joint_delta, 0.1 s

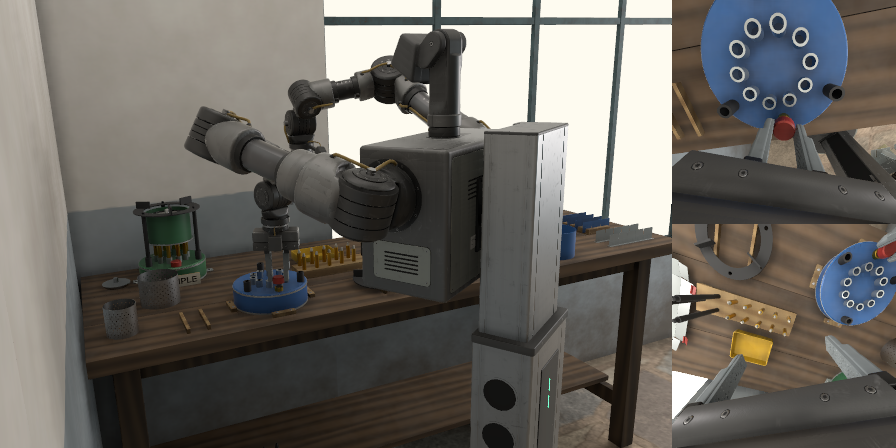R joints 124 18 -125 82 -72 35 149, 593 -223 241, 0 0 -100, 0 100 0, 110. L joints 107 1 -113 97 -65 14 133, 488 20 93, 0 0 -100, -80 -60 -1, 29. Torso joints 681. Base. Camera -462 1057 582, 58 -78 -25, -81 -59 -3

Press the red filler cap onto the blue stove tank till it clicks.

R500501500501500500500500 L493498497497501494499472 B500500500
